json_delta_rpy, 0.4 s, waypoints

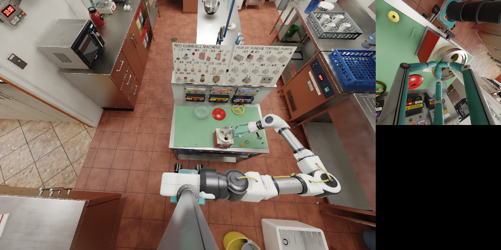R 391 -353 1083, 1 51 -86, -4 86 51, 3, tips 0 -12 199, 5 3 200, -3 3 200. Base. Camera 32 -9 2026, 40 3 -92, 6 -100 -1

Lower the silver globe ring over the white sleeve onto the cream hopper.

{"arm": {"position": {"x": 0.0, "y": -0.7, "z": -4.5}, "rotation": {"roll": -0.1, "pitch": 0.0, "yaw": -0.1}, "grip": 0.00, "thumb": {"thumb_x": 0.0, "thumb_y": 6.4, "thumb_z": -1.9}, "index": {"index_x": -9.8, "index_y": -5.6, "index_z": -4.5}, "middle": {"middle_x": 9.0, "middle_y": -6.7, "middle_z": -4.2}}, "base": {"forward": 0.1, "left": 0.0, "turn_left": 0.0}}
